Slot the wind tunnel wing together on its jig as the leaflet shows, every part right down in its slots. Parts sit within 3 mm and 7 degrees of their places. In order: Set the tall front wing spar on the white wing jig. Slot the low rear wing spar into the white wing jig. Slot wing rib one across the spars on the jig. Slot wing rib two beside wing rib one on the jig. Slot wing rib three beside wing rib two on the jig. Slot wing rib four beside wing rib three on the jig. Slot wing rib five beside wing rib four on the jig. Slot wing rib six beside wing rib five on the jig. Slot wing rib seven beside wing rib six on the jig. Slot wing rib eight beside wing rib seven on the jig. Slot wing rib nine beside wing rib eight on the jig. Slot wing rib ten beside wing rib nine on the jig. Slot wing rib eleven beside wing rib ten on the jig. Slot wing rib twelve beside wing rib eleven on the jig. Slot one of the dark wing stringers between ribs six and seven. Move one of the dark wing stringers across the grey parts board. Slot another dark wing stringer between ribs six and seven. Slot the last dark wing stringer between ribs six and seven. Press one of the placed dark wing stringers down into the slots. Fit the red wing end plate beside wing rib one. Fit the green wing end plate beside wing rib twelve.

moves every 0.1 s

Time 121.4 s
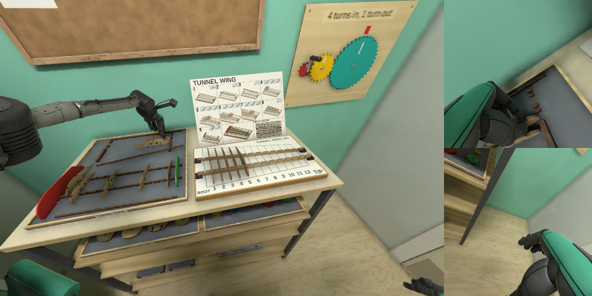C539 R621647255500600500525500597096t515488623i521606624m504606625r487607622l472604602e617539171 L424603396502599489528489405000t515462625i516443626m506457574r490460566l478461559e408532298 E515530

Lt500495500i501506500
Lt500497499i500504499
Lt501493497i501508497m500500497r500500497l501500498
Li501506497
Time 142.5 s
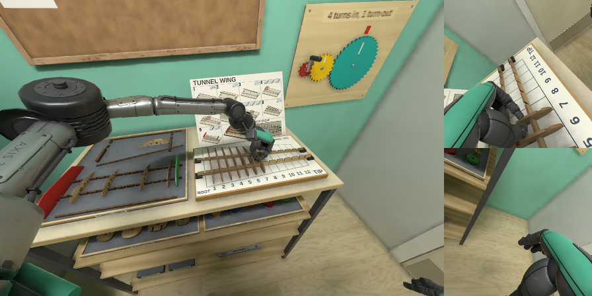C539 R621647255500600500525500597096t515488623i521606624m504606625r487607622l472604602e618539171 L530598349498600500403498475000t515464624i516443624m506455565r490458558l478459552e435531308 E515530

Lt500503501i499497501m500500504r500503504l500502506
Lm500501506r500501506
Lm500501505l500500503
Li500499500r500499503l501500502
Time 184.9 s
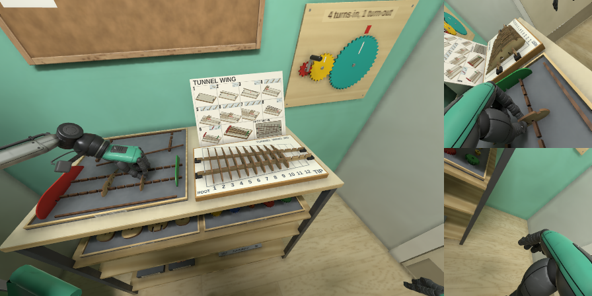C540 R621647255500600500525500597096t515488623i521606624m504606625r487607622l472604602e617539171 L425603334510599502404510475000t515461625i516444626m506457574r490460566l479461560e376544251 E515530

Lt500497499r500500499
Lt501493497i501507497m500500498r500500497l500500498
Lm500500497
Lt501491497i501509497m500500497r500500497l501500497
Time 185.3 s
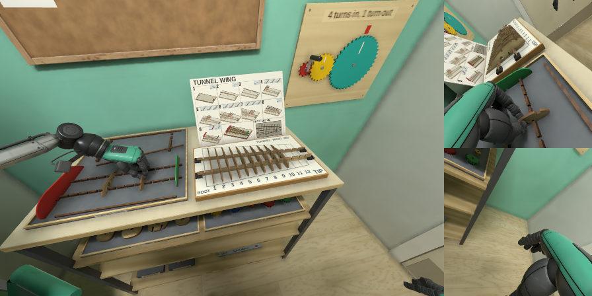C540 R621647255500600500525500597096t515488623i521606624m504606625r487607622l472604602e617539171 L425603334510599502404510475000t515460624i516445625m506457572r491460564l479461558e376544251 E515530

Li501508498m500500497r500500497
Lm500500497l501500497
Lm500500497r500500497
L500494500
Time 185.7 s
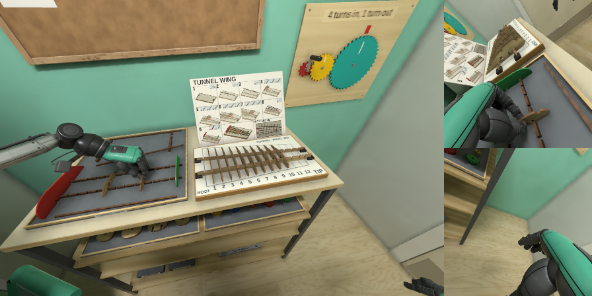C540 R621647255500600500525500597096t515488623i521606624m504606625r487607622l472604602e617539171 L425603334510599502404510475000t515460624i516445626m506457569r491460561l479461555e376544251 E515530

L500483499m500500497r499499498l500499498
L500470499
L500458500e500502496
L506453501m500499498r500499498l500499499
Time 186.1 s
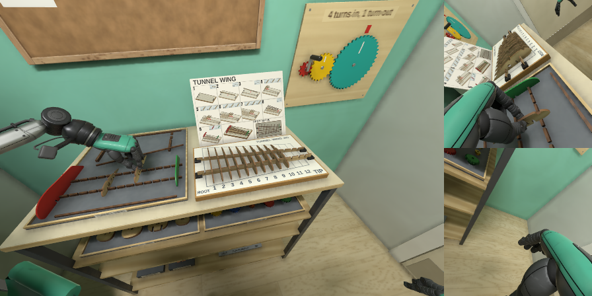C540 R621646255500600500525500597096t515488623i521606624m504606625r487607622l472604602e617539171 L425589334510599503404510475000t515460624i516445626m506457566r490460559l479460553e376543250 E515530

L516455502
L530467504499500500500
L544484507
L553496508498500499500r500498499
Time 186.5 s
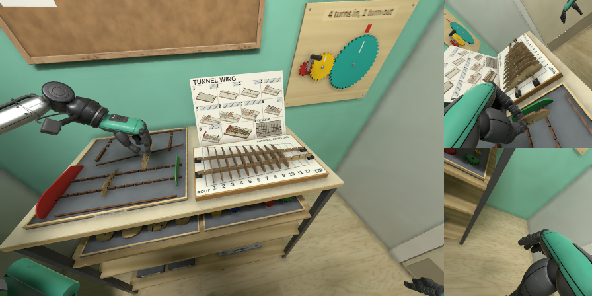C540 R621646255500600500525500597096t515488623i521606624m504606625r487607622l472604602e617539171 L439578336510600501404510475000t515460624i516445626m506455564r490459558l479459552e377541256 E515530

L556499509498500499500
L555500509e512489532
L555500508499500499500e515487533
L555500507499500499500e518486535
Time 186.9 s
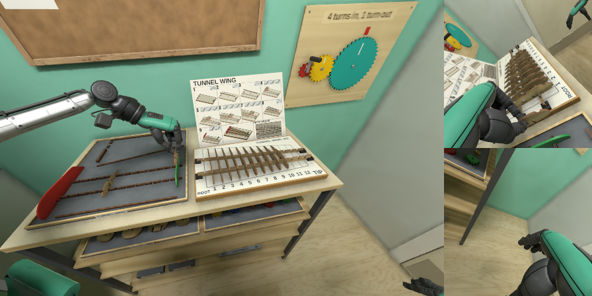C539 R621647255500600500525500597096t515488623i521606624m504606625r487607622l472604602e617540171 L462579340511599498404510474000t515460624i516445626m506455564r490457557l479459552e382538270 E515530

L555501508
L555500509499500500500
L556500509498500499500
L556500508
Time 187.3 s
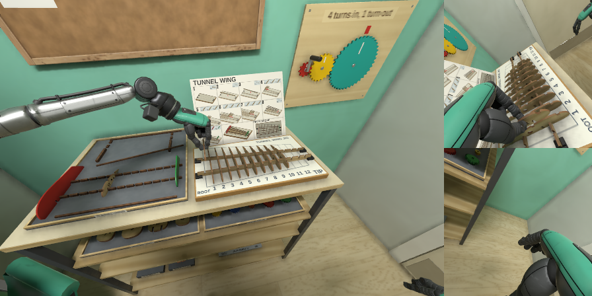C539 R621647255500600500525500597096t515488623i521606624m504606625r487607622l472604602e617540171 L485579344511599495404509474000t515460624i516445626m506455564r490457557l479459552e392533285 E515530

L555500508499499499500e534488531
L555499508e537489529
L555500509499500499500e541491528
L555500509499500499500e544493526
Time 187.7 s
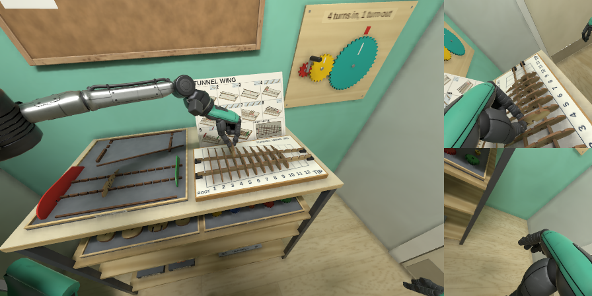C539 R621647255500600500525500597096t515488623i521606624m504606625r487607622l472604602e617540171 L508579348511599493404509474000t515460624i516445626m506455564r490457557l479459552e408529298 E515530

L555501509e546494523
L555500509500500499500e548496520
L555500509499500499500
L555500509
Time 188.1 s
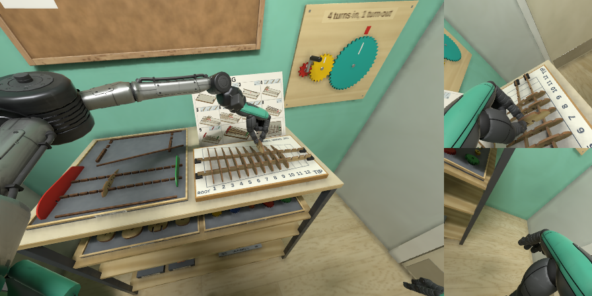C539 R621647255500600500525500597096t515488623i521606624m504606625r487607622l472604602e617540171 L530579351512599491404509474000t515460624i516445626m506455564r490457557l479459552e428528306 E515530

L555500509499499499500
L555500509
L555501509499500499500e559506501
L547510507
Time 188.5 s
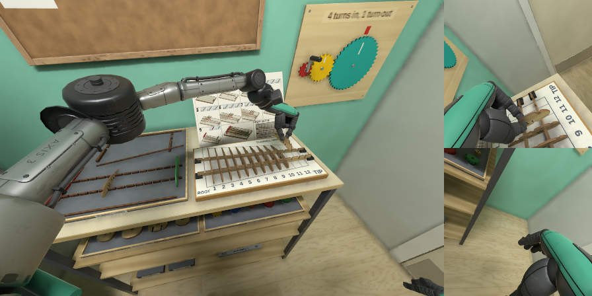C539 R621647255500600500525500597096t515488623i521606624m504606625r487607622l472604602e617540171 L553579355512599489404509474000t515460624i516445626m506455564r490457557l479459552e451530309 E515530

L533524506
L518532504
L506529503
L500519502
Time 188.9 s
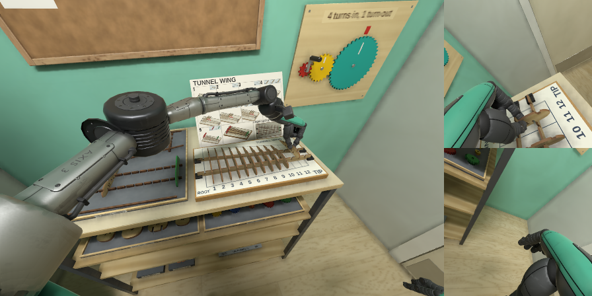C539 R621647255500600500525500597096t515488623i521606624m504606625r487607622l472604602e617540171 L560591356512599489404509474000t515460624i516445626m506455564r490457557l479459552e462537309 E515530

L499509501
hold
hold
hold
L499501500500499499500
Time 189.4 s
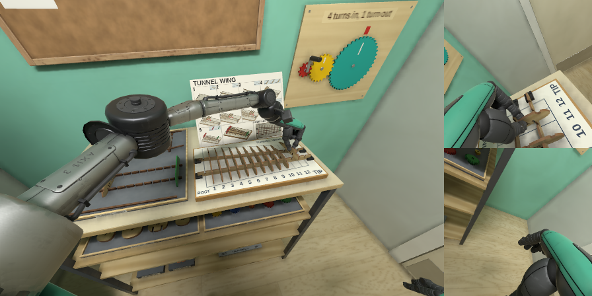C539 R621647255500600500525500597096t515488623i521606624m504606625r487607622l472604602e617540171 L560592356513599490404510474000t515460624i516445626m506455564r490457557l479459552e462539309 E515530

L498502500
L498503500499498498500
L499503500499498497500
L499504500
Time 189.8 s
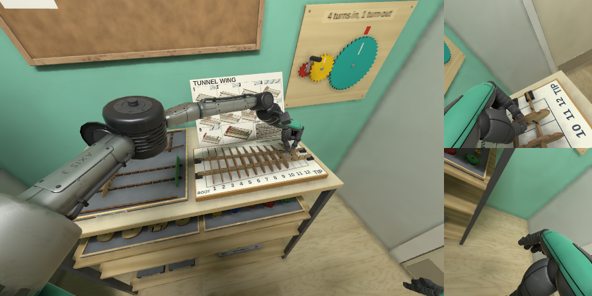C539 R621647255500600500525500597096t515488623i521606624m504606625r487607622l472604602e617540171 L559593356516598489405512471000t515460624i516445626m506455564r490457557l479459552e460539309 E515530

L499504500
L500504499501500500500
L500504499503500500500
L500505498505500501500
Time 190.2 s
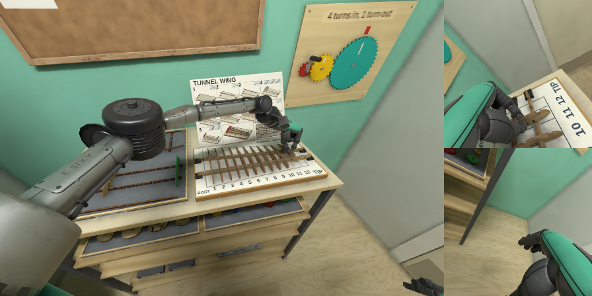C539 R621647255500600500525500597096t515488623i521606624m504606625r487607622l472604602e617540171 L559595356516598491405513471000t515460624i516445626m506455564r490457557l479459552e459540309 E515530

L500504498507500501500e496491501
L500504497507500501500
L500504497506500501500
L500504498505500501500
